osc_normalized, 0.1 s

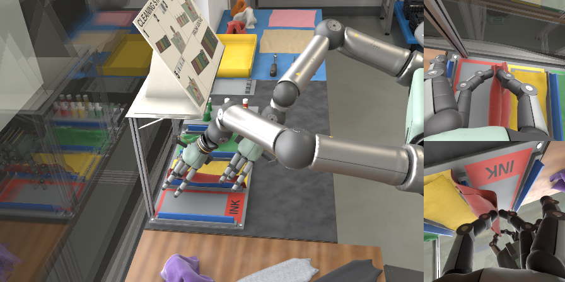R 639 117 104, 51 35 -79, -17 94 31, 0, tips 0 -3 143, 23 85 142, 0 14 147, -23 88 141. L 815 159 115, 67 7 -74, 19 -98 8, 1, tips 0 11 144, 23 -86 141, 0 -7 145, -23 -87 141. Base. Camera 257 1256 1097, 29 -76 -58, -95 -31 -7

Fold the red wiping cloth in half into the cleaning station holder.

[-0.003, 0.021, -0.023, 0.000, 0.000, 0.000, 1.00, 0.000, 0.000, 0.000, 0.000, 0.000, 0.000, 0.000, 0.000, 0.000, 0.000, 0.000, 0.000, -0.003, 0.024, -0.026, 0.034, 0.016, -0.002, 1.00, 0.000, 0.000, 0.000, 0.000, 0.000, 0.000, 0.000, 0.000, 0.000, 0.000, 0.000, 0.000, 0.000, 0.000, 0.000]
